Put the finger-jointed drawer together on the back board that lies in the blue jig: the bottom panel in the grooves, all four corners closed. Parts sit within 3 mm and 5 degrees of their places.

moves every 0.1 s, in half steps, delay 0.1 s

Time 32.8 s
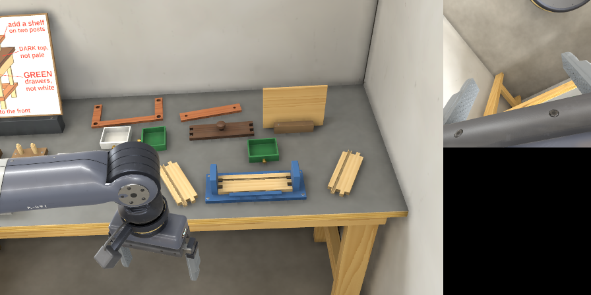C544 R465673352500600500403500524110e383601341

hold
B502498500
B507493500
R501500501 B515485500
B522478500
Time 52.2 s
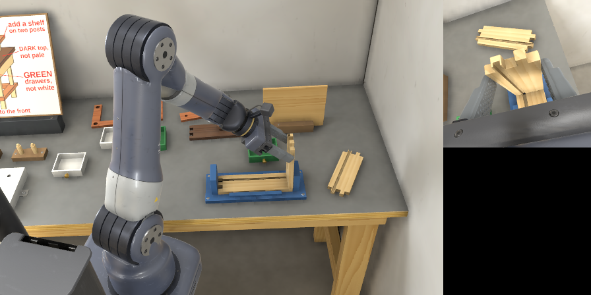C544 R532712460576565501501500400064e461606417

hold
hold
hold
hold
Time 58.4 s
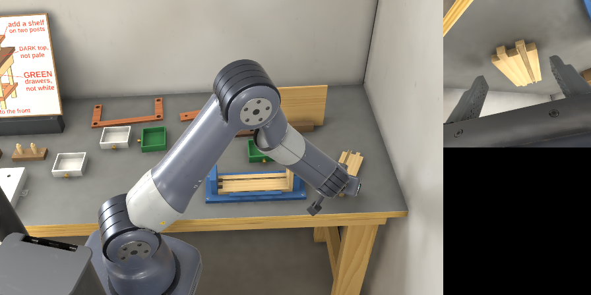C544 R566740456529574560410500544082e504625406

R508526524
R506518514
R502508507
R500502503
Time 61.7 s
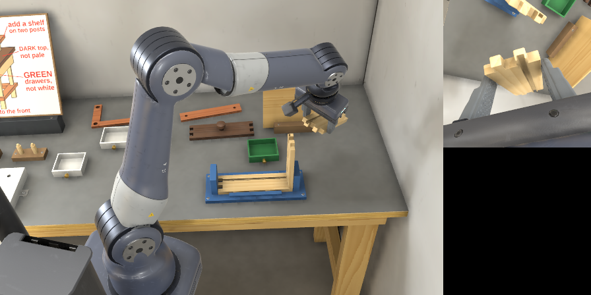C544 R546688459505594533428481567059e473606402

R450448500484516529500
R446450498484516529500
R442452500484516529500
R438456499482516530500
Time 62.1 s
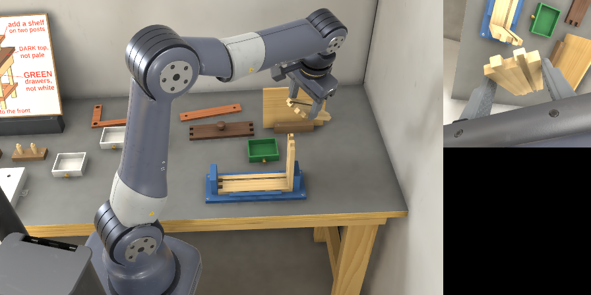C544 R535676459488597521443477578059e471605404

R434464500481516529500
R428472500482516527500
R424484499484516529500
R424496499484516529500
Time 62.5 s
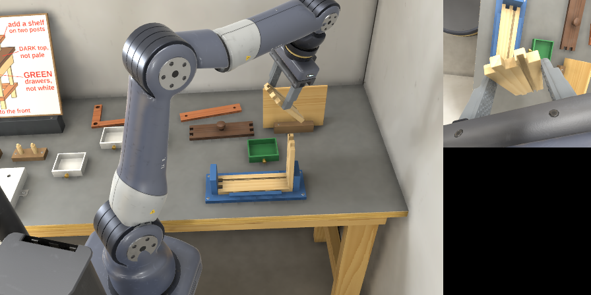C544 R521668459470595510458478588059e470605405

R426510502484516529500
R429522502484516529500
R434534500482518530500
R441542499481518529500
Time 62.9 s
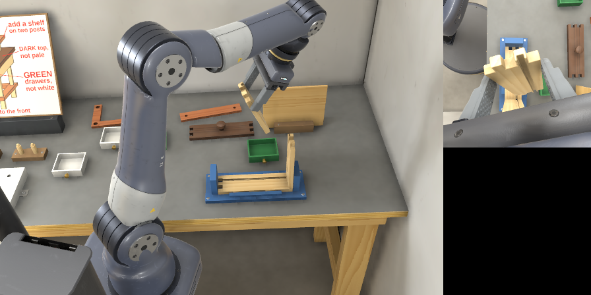C544 R504670459451587503474482595059e468605406

R448548500482516527500
R453552500482516527500
R459560500482518527500
R467568499484516526500
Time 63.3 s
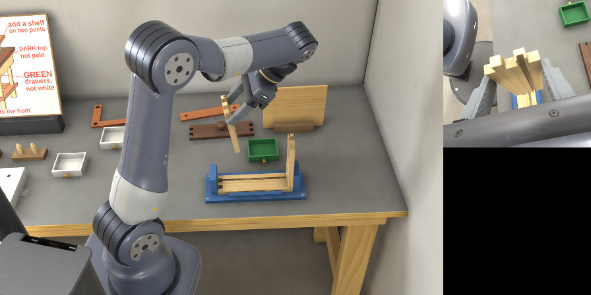C544 R492680459433574499490492599059e471607410

R480582500491510519500
R490594499495506509500
R496580499
R499558499
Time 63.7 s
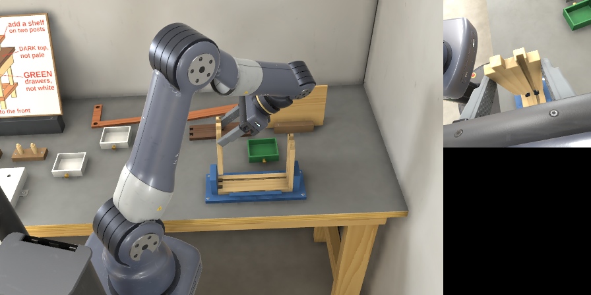C544 R488698460423564499499500600059e480612416

R500530497
R500510497
hold
hold
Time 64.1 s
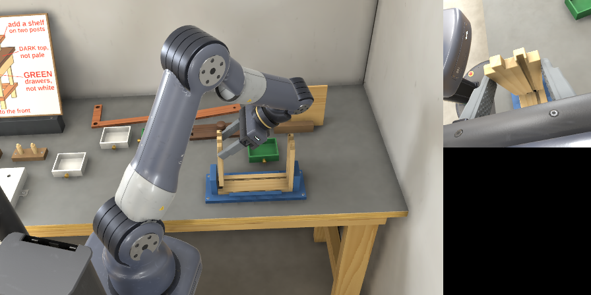C544 R487707459423564499499500600059e483615419

R493502502
R487504505
R490506504
R496506502
